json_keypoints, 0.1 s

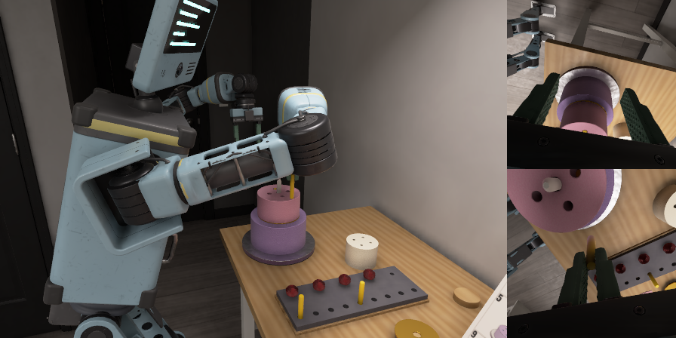R 442 -46 1133, 0 -1 -100, 97 -25 0, 11. L 403 287 1155, 0 -16 -99, 100 0 0, 70. Base. Camera 72 -913 1478, 27 91 -33, 96 -29 -1
{"right": {"points": [442.0, -45.3, 1253.1, 426.8, -42.2, 1133.1, 456.6, -50.1, 1133.1]}, "left": {"points": [403.2, 305.8, 1273.8, 448.0, 286.9, 1155.2, 358.0, 286.5, 1155.4]}, "base": [0.0, 0.0, 0.000]}

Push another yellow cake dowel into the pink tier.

{"right": {"points": [436.3, -8.9, 1271.4, 422.7, -5.8, 1151.4, 450.1, -11.8, 1151.4]}, "left": {"points": [403.0, 305.9, 1274.0, 447.8, 286.9, 1155.4, 357.8, 286.5, 1155.6]}, "base": [-0.1, 0.1, 0.000]}
